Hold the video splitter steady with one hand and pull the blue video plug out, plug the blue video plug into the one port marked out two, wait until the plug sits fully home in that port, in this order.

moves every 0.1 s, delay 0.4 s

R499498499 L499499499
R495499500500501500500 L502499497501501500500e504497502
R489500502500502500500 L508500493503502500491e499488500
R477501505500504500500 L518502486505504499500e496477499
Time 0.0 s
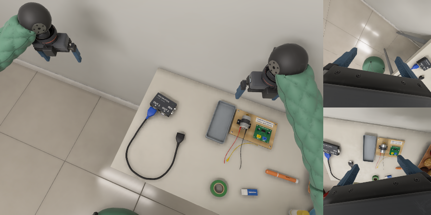C569 R581678330500600500600500496110e619676222 L410689374500600500600500496110e312686312

R465503509500506500500e495502515 L529504478508506499493e497467499
R454507513500508500500e490499529 L538506473510508498500e500461499
R449508514500509500500e488497533 L543508469512510498492e508468502
R448510515500510500500e486500535 L545509469512510497500e515487506
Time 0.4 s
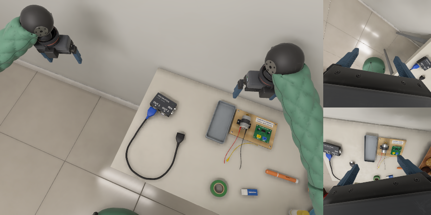C569 R575679331500600500600500492110e618676224 L415690370500600505600500492094e310680312

R449511514500510500500e486501534 L546511469511510497493
R448514514500510500500e485501534 L547512469511510496500
R449516514500509500500e484502534 L546512470512510496492
R451518513501509500500e483503533 L546512471512510495500
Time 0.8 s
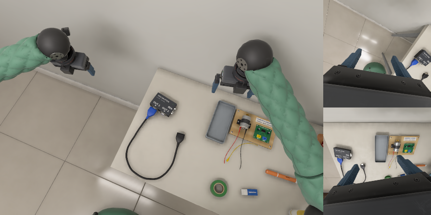C569 R555684337500600500598500478110e615675235 L433694358504598521598501479079e312668312

R451520513501510500500 L547513471512510495493
R455523512500510500500 L546517472511510495500
R456527513500509501500 L547518474511510495492
R459533511500509500500e488509519 L547522476510510494500e531518510
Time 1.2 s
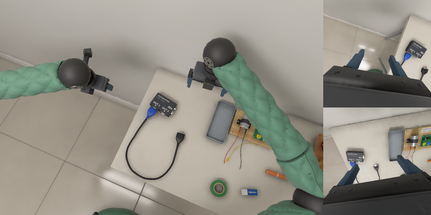C569 R534692344500600500594500465110e608675248 L453700347513592536594500465064e320670316

R464536510501510500500e484515523 L546524480510509494494e530519509
R469538507500509500500 L542527484510509494500
R476542505500508500500 L537530490510509494500
R485538503501506500500 L528530496507506495500
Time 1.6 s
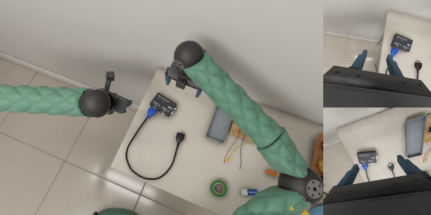C569 R517704349500600500588500452110e602678259 L472709337525585547588500452050e332675320

R491531502 L520527500503503497500e513522502
R496521500e497510503 L512520503
R498513499 L505513504
R499504499 L502505502
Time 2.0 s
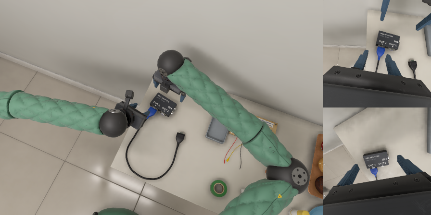C569 R508721351500600500582500443110e598685265 L487721333536577553583500444050e342685322

R499502499
hold
hold
hold
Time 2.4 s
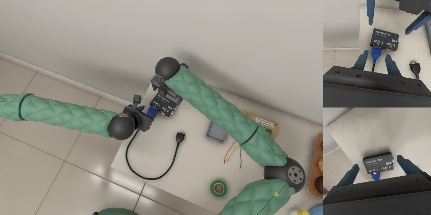C569 R508726351500600500582500443110e598688265 L489727335536577553582500443050e345688322

hold
R499498499
R498497498 L498497498
hold
R499497499
L499498499
hold
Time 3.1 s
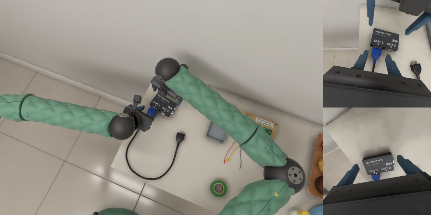C569 R508726351500600500582500443110e598688265 L489726335536577553582500443050e345688322

R499499499
R499503499 L500501500
R499508500 L501505502
R500514500499500500500 L503510504
R500518500 L504513505
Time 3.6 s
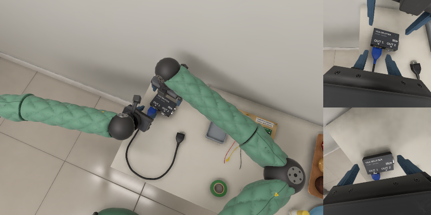C569 R508726351500600500582500443110e598688265 L489726335536577553582500443050e345688322

R500518499 L504514505
R499515499 L503513504
R499509499 L502511504
R499505499500500500475 L502508503
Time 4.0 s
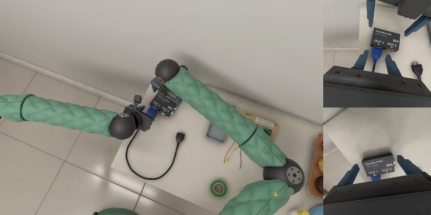C569 R508731352500600499582500443110e597690264 L490729336536577553583500444050e346691322

L501505502
L501503501
hold
hold
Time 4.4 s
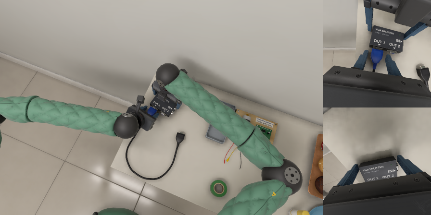C569 R508737352500600499582500443110e598692264 L492735338536577553582500443050e347694322

L499498499501501500470
hold
L499498499500500500500
hold
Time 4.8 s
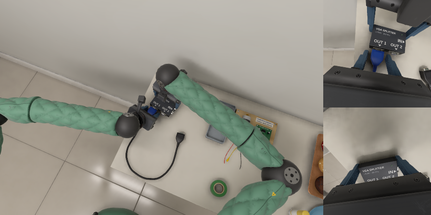C569 R508737352500600499582500443099e597692264 L492737339536577553582500443050e347695322

hold
hold
hold
R499500500 L498498498
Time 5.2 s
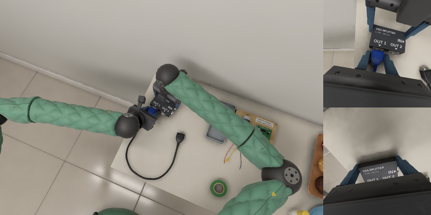C569 R508737352500600499582500443099e598692264 L492737339536577553582500443033e347695322

L497498496
R500500501 L495499494
R501500502 L494499492
L493499490e496498500
R501500501 L493499489e496498500
L497498491
R498500498 L501499492
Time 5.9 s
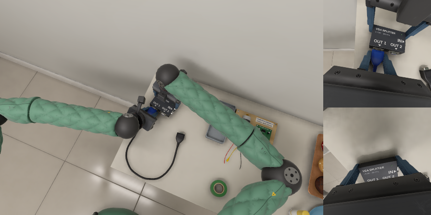C569 R508737351500600499583500444099e597692264 L492737338537576554582500443033e346696322

L507499492
L513499492
R499500498 L516498492
L517498491
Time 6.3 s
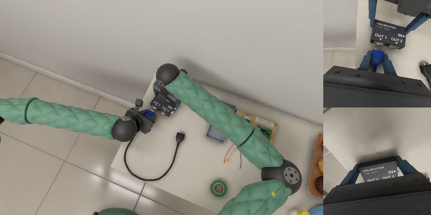C569 R508737352500600499582500443099e597692264 L490737335537577553582500443033e346694322

L514498493
L511498495
L506498497
L503498498
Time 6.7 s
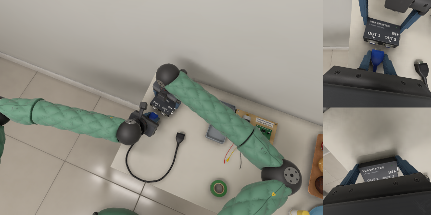C569 R508737352500600499582500443099e597692264 L496737332536577553582500443033e353695323

hold
hold
hold
hold
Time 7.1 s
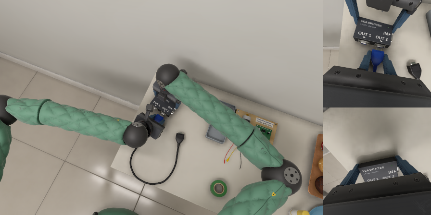C569 R508737352500600499582500443099e597692264 L500737330536577553582500443033e356696323

L500498500
L501498501
L501498502
L501498503
R498500498 L502498503e504500500
L503498504e505500500
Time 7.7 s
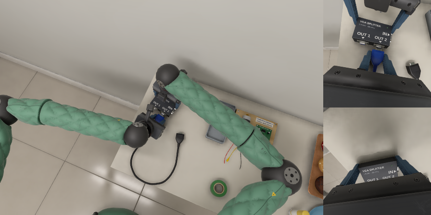C569 R508737352500600499582500443099e597692264 L501737331536577553582500443033e357696323

R497500496 L504498506e505502500
L504498507e504503500
R496500495500501500500 L504498507e504502500
R495501495 L504498507
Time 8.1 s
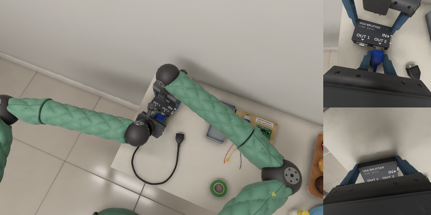C569 R508737352500600499583500444099e597692264 L501737332536577552582500443033e357695323

R495500494
hold
R496500496 L501499504
R497500497 L499499501
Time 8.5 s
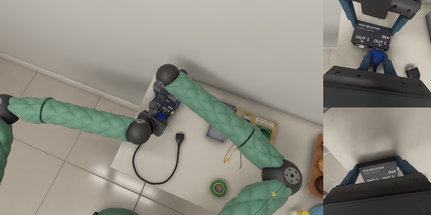C569 R508737352500600500583500444099e598692264 L502737333536578552582500443033e358694323

R497500498 L498499499
L497499498
R498500499
hold
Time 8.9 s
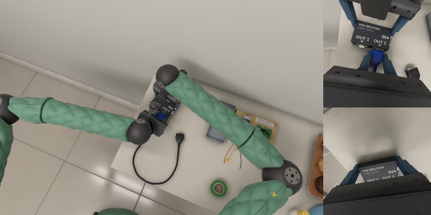C569 R508737352501600500583500444099e598692264 L502737333536577552582500443033e358695323

hold
R500500499500500500514 L499499498500500500517
hold
hold
hold
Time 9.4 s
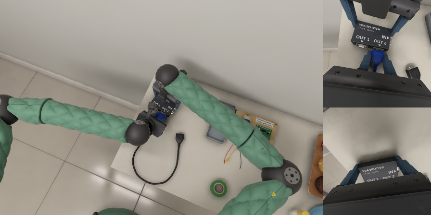C569 R508737352500600500582500443099e597692264 L502737332537576553582500443033e357695323

L499497499
R498495499 L497495497
R498491499 L496492495
R499485500 L494487492
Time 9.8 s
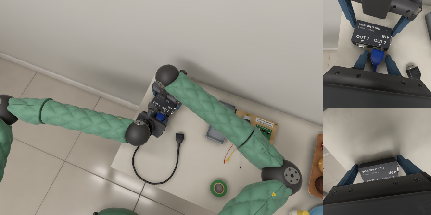C569 R508738352500600500582500443110e598693264 L502737332537576553582500443050e357695323

R500479500 L492480489
R499472499 L490473485e495487501
R499466499e497488506 L489468484e495483501
R499461499e496485506 L488464484e496483501
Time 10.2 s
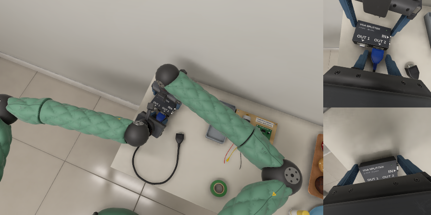C569 R508734352500600500582500443110e597692264 L500733330537576553582500443050e356694323

R499458500 L489463484e494482501
R498461499 L491465486
R499468499 L493472489
R500476499 L495478493
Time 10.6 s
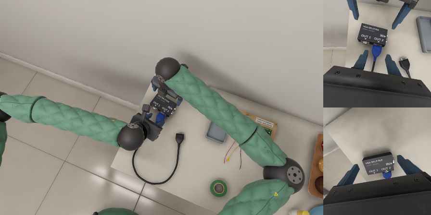C569 R508720352500600500582500443110e597686265 L496720324537576553582500443050e354687324

R499484500e498494503 L496487495
R499492499 L498493497
hold
hold
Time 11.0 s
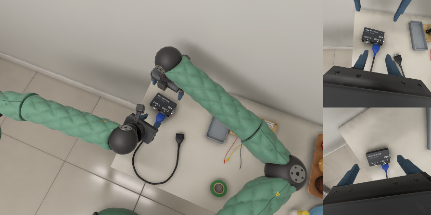C569 R508709352500600500582500443110e596682267 L493711320537576553582500443050e353680324

hold
hold
hold
L499498499
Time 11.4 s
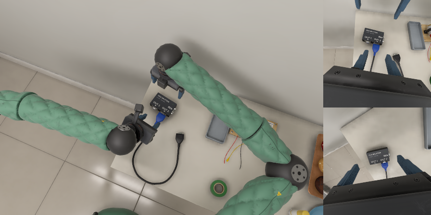C569 R508708352500600500582500443110e596680267 L493709320537576553582500443050e353679324

hold
hold
hold
hold
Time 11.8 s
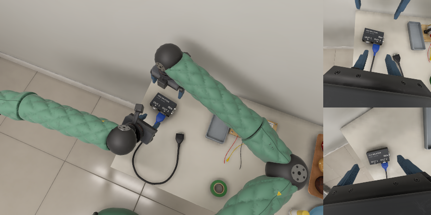C569 R508708352500600500582500443110e596680267 L493709320537576553582500443050e353679324

hold
hold
hold
hold
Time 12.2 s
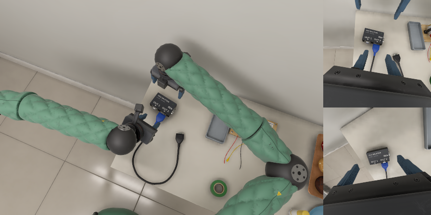C569 R508708352500600500582500443110e596680267 L493709320537576553582500443050e353679324

hold
hold
hold
hold
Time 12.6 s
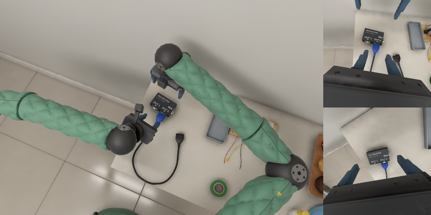C569 R508708352500600500582500443110e596680267 L493709320537576553582500443050e353679324

done
